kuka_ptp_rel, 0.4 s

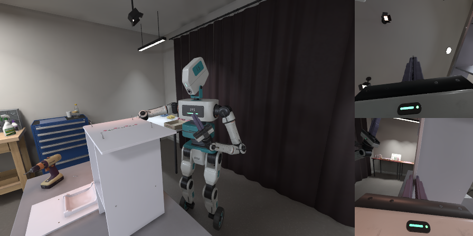R joints 81 43 -130 55 -140 -74 48, 592 -197 249, 30 95 1, 95 -30 0, 9. L joints -1 24 -19 123 23 39 99, 423 160 515, 42 -26 87, 68 -55 -49, 2. Torso joints 399. Base. Camera 1218 577 703, -81 -55 -22, -56 83 -3

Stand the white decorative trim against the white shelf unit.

R: PTP_REL {A1 0.11, A2 0.09, A3 -0.09, A4 0.00, A5 -0.17, A6 -0.15, A7 0.11}
R: GRIP(23.6)
L: PTP_REL {A1 -0.06, A2 0.02, A3 0.02, A4 0.09, A5 0.00, A6 0.00, A7 -0.02}
L: GRIP(0.3)
